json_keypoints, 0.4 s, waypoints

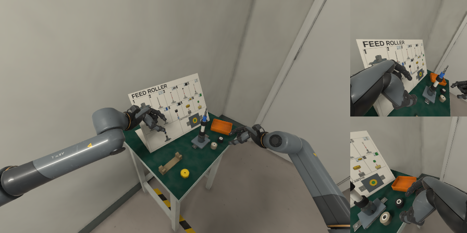R 625 -207 64, 14 67 -73, 95 -30 -10, 27, tips 17 17 124, 26 76 125, 6 44 75, -13 40 67. L 551 120 188, 16 -74 -66, -98 -21 0, 24, tips 16 -18 123, 26 -74 125, 6 -44 75, -13 -40 66. Base. Head 7 39. Camera 135 11 573, 77 10 -63, 13 -99 0
{"right": {"points": [608.2, -288.1, 151.6, 602.5, -200.5, 66.5, 646.9, -214.4, 62.0], "thumb": [16.6, 16.6, 123.7], "index": [26.2, 75.9, 125.4], "middle": [5.6, 43.8, 74.6], "ring": [-13.1, 40.3, 66.8]}, "left": {"points": [531.8, 207.9, 266.6, 529.2, 115.0, 187.6, 572.3, 124.1, 187.7], "thumb": [16.2, -18.2, 123.1], "index": [26.0, -73.9, 124.9], "middle": [5.6, -43.6, 75.2], "ring": [-13.1, -40.1, 66.5]}, "base": [0.0, 0.0, 0.000], "head": [0.129, 0.681]}

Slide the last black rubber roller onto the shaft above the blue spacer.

{"right": {"points": [635.3, -264.2, 116.4, 629.6, -176.5, 31.4, 674.0, -190.5, 26.8], "thumb": [16.7, 16.4, 123.7], "index": [26.6, 75.9, 125.4], "middle": [5.6, 43.8, 74.7], "ring": [-13.1, 40.4, 66.8]}, "left": {"points": [531.9, 207.9, 266.7, 529.2, 114.9, 187.7, 572.3, 124.1, 187.8], "thumb": [16.2, -18.0, 123.1], "index": [25.6, -73.7, 124.9], "middle": [5.6, -43.6, 75.3], "ring": [-13.1, -40.1, 66.6]}, "base": [-0.2, 0.0, 0.000]}
